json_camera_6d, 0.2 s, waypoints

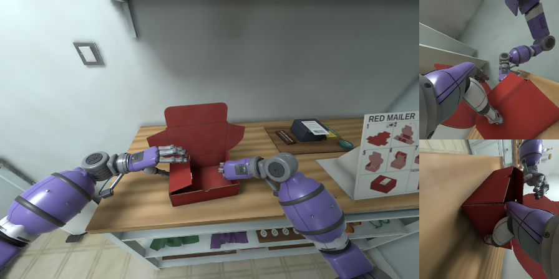R 82 126 564, -6 13 99, -99 12 -7, 5, tips 13 38 123, 21 57 124, 4 59 123, -13 58 122. L -117 93 477, 74 31 60, -65 57 50, 96, tips 15 8 124, 21 -102 125, 4 -103 126, -12 -103 122. Base. Head -4 40. Camera 488, 0 -77 -64
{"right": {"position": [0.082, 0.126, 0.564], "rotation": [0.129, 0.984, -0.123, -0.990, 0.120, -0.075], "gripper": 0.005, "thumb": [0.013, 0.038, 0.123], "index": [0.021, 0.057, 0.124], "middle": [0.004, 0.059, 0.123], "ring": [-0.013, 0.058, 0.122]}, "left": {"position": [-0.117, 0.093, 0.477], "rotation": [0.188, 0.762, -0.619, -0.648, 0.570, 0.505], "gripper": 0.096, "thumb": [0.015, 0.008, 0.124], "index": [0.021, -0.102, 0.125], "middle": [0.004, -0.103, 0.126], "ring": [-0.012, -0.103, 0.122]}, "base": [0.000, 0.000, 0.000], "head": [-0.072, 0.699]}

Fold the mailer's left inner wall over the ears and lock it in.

{"right": {"position": [0.081, 0.128, 0.564], "rotation": [0.129, 0.983, -0.127, -0.990, 0.120, -0.076], "gripper": 0.000, "thumb": [0.017, 0.053, 0.117], "index": [0.020, 0.052, 0.122], "middle": [0.004, 0.058, 0.123], "ring": [-0.012, 0.055, 0.121]}, "left": {"position": [-0.119, 0.095, 0.479], "rotation": [0.182, 0.773, -0.608, -0.641, 0.562, 0.523], "gripper": 0.091, "thumb": [0.015, 0.003, 0.126], "index": [0.021, -0.100, 0.126], "middle": [0.004, -0.104, 0.126], "ring": [-0.012, -0.099, 0.122]}, "base": [0.000, 0.000, 0.000], "head": [-0.072, 0.699]}
